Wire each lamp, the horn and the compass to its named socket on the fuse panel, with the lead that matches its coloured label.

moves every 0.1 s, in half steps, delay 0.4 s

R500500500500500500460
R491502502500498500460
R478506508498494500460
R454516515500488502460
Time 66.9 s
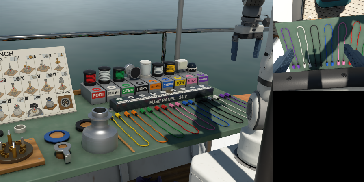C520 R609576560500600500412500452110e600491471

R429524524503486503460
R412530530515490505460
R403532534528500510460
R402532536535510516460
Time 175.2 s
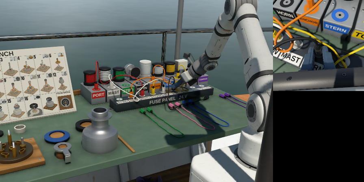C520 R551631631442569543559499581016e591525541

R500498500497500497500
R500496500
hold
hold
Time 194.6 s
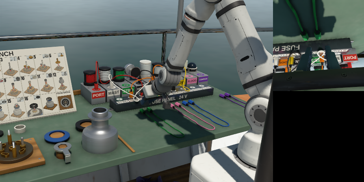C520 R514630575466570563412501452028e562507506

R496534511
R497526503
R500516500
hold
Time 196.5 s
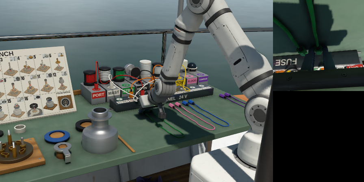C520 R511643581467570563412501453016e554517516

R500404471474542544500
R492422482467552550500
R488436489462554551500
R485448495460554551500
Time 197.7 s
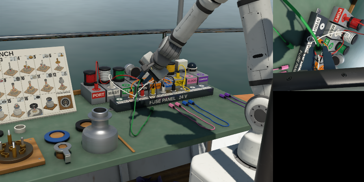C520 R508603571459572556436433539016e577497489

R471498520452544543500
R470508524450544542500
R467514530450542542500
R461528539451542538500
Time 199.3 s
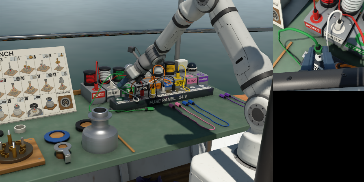C520 R485618596436570532545499590016e561516520

R500542498
R500548500
R500538500
R500524498
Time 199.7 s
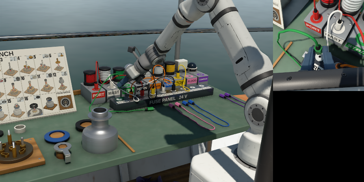C520 R485618595436570532545499589016e561516520

R500518498
R500516500
R500516500
R500518498498500500500
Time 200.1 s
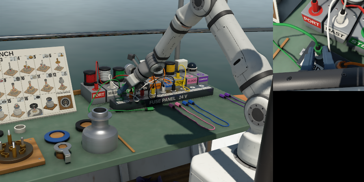C520 R485627595436570532545499589016e559520523

R498524500
R498530500498500498500
R498534500
R498534500497500495500
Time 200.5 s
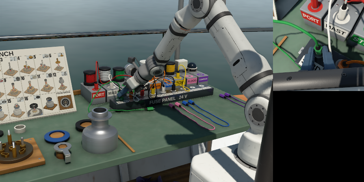C520 R485630595436570532545499589016e558521524

hold
hold
hold
hold
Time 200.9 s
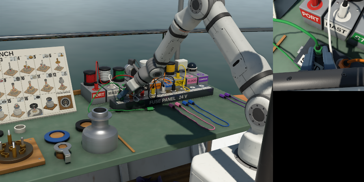C520 R485632595435569533545499589016e557523526

R500510500497500495500
R500498498
R500496498
R500494498
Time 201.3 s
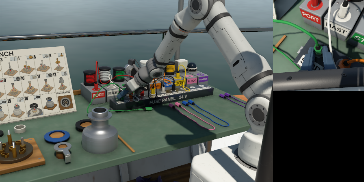C520 R485632595435569533545499590016e557523526

hold
R500494498500500502500
hold
hold
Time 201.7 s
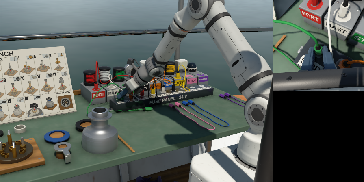C520 R485632595437571532545499589016e557522525

R500496498500500500512
hold
hold
hold
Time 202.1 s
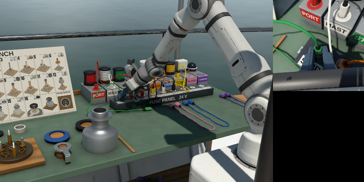C520 R485632595437571532545500589016e557522525

hold
hold
hold
R514484493
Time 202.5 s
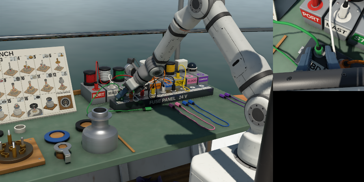C520 R484631595437571532545500589028e557522525

R530462486502502500497
R553428473509504498500
R567408463516504491500
R562412466528500473500
R549432474541496454500
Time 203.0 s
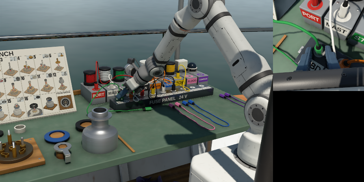C520 R485630595437571532545500589028e558521524

R530452484540494447500
R519472486529494453500
R514486491517494459500
R512492490512494462500
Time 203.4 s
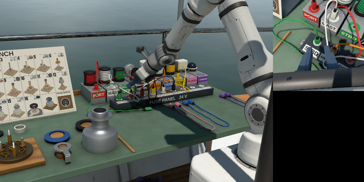C520 R498614588443571541546486588025e568507510

R510492492513492452500
R512494492512490437500
R510502494503490427500
R509512496496490425500
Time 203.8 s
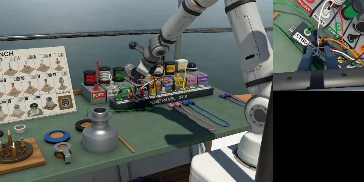C520 R502607585466576556532453583025e568502500

R509520498485492427500
R508526500474494429500
R510536502465496433500
R513546505456498439500
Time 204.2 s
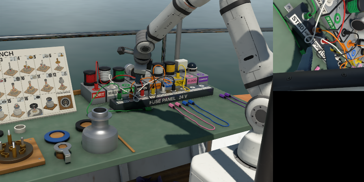C520 R505606584496581559503441581025e562504499

R521562509456500450500
R528580512459504461500
R530576511473506474500
R523556507487504485500
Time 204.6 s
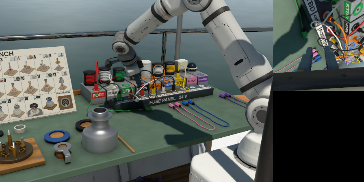C520 R506611584535582545473462589025e547516507

R514528503
hold
R502500500
hold
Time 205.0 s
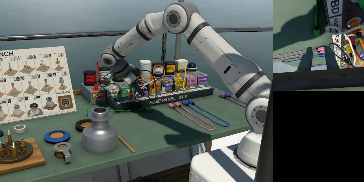C520 R511626586559578521469498595025e537535520

hold
hold
R509514504501494496505
R517530506502488490500
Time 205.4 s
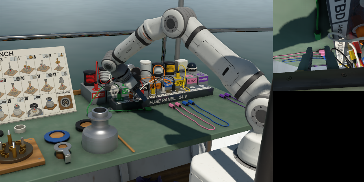C520 R513630586561577519470500595025e536538522

R521538507504484489500
R519538508504484491500
R515536505
R509536504501498496500
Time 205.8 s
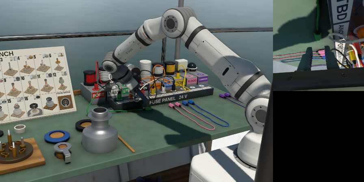C520 R514632587562575522467500594030e536538522

R504526501
R502518500500500500500
hold
hold
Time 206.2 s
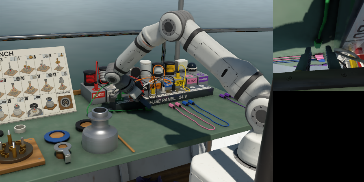C520 R517640588564571528459500591030e534541522

R500500500500500500470
hold
hold
hold
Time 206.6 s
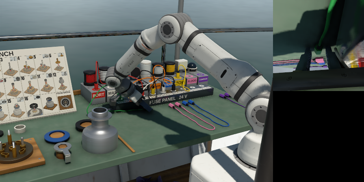C520 R518643588564571528459500591030e533543523

hold
hold
hold
hold
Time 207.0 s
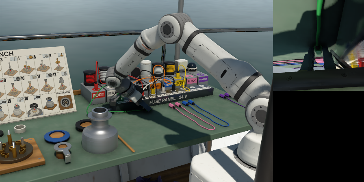C520 R518643588564571529459500591017e533543523

R503482497
R506460493502500502500
R507424487505498507500
R508394483508498510500
R508374483515498514500
R507370485522498519500
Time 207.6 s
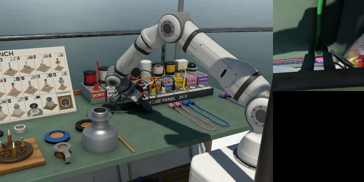C520 R518640588564571529459500591016e533542523

R502376490536496532500
R498384498548496545500
R495402505549496556500
R492422510546496563500
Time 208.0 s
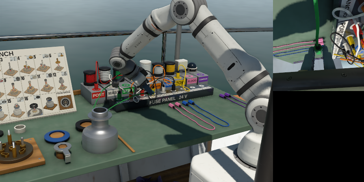C520 R520618584558573536458489590016e542526515

R486438515538496570500
R484446519529496574500
R480458526519498574500
R477468532507498573500
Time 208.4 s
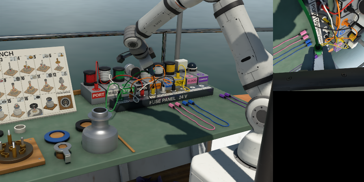C520 R519596584531572562467447578016e558506499

R474480535495498571500
R473488539488498567500
R470500543478500563500
R466508546471498557500
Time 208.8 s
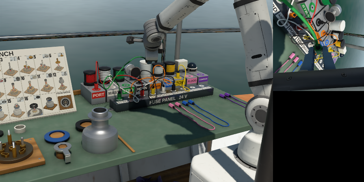C520 R516586589493565576500424565016e573498490

R470510543470498545500
R478514534472498533500e492516545
R479516530472498527500e493528543
R476532536462498525500
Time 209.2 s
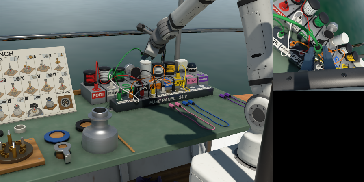C520 R510584597463562569533440573016e578497493

R469534551456500525500
R464556562455500519500
R457570568462500514500
R456576570476500507500
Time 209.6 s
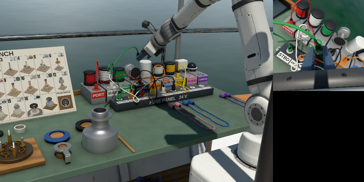C520 R505588604446564554543466583016e576501503

R461576565489500504500
R471558549498500502500
R481538531
R491516514
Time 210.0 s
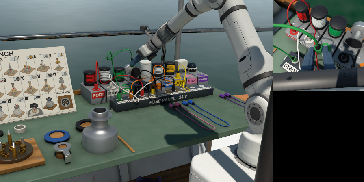C520 R497600618437570534545497589016e571514522

hold
hold
R500498500
hold
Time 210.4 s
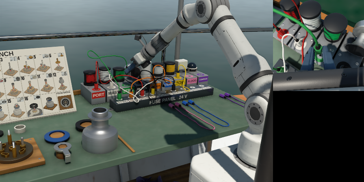C520 R492611627437571532545500589016e565527534

hold
hold
hold
R500522498
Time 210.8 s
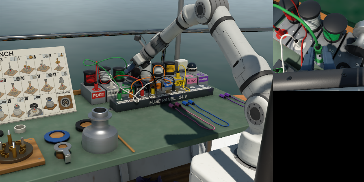C520 R492612628437571532545500589016e564528535

R498542498
R498548500
R500538500502500500500
R502524498
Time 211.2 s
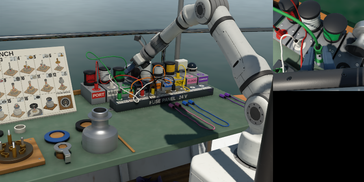C520 R492612628437571532545500589016e564528535

R500518498500500500500
R500516500
R500516500
R500518500
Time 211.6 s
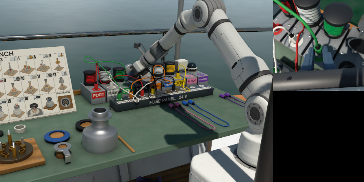C520 R491621627437570533545499589016e563531537

R500526500
R500532500498500498500
R498538500497500495500
R498532500
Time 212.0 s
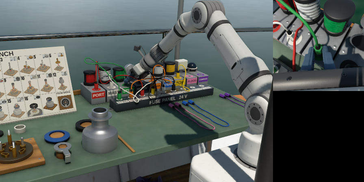C520 R491624627437570533545499589016e563533538

hold
hold
R500514500497500495500
R500500500498500498500
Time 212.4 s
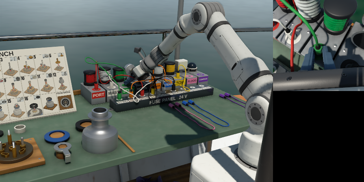C520 R491626627436569533545499589016e562534539

R500496498
hold
hold
R500496498500500500512
hold
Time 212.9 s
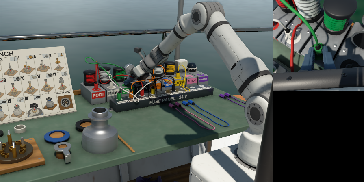C520 R491626627436570533545499589016e562534539

hold
hold
hold
hold
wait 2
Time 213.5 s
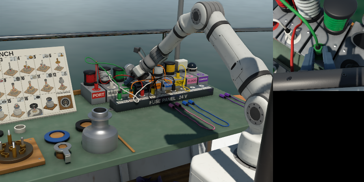C520 R491626627437570533545499589016e562533539

hold
hold
R511486494
R527468487500502500500
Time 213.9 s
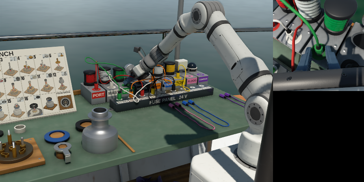C520 R491625627437570533545499589028e562533539

R550442476500506500500
R569426466500508500500
R585416459500508498500
R591414456503506497500
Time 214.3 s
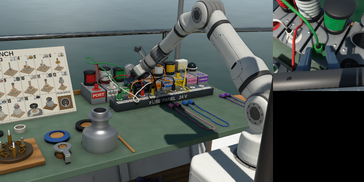C520 R493623627437570533545499589028e563532538

R596420455513500488500
R600426454523494478500
R600436456534482464500
R597446458541472452500
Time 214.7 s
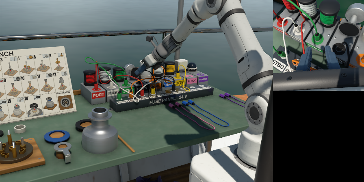C520 R508608619439570537550498587028e572518528

R590458464545468444500
R582468469545464442500
R578478472543462442500
R575486473542460439500
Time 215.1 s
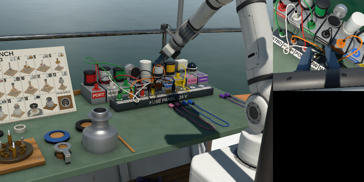C520 R528593609449573546540473587028e583503511

R571492474539458441500
R569500476537458441500
R567508482533458440500
R563514485531456441500
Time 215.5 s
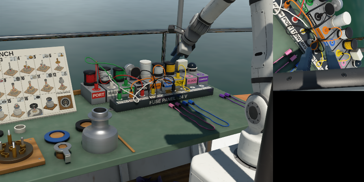C520 R545587602467574559499438578028e589496495

R556518488529456443500
R552524489524456446500
R547530492522456447500
R542536497519454449500
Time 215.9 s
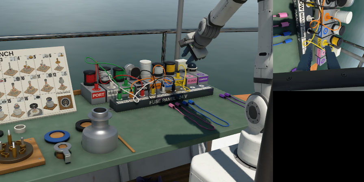C520 R559587597478569569449432552028e593493486

R537542500518452453500
R532546503516450454500
R527554506514448456500
R522560513513446458500
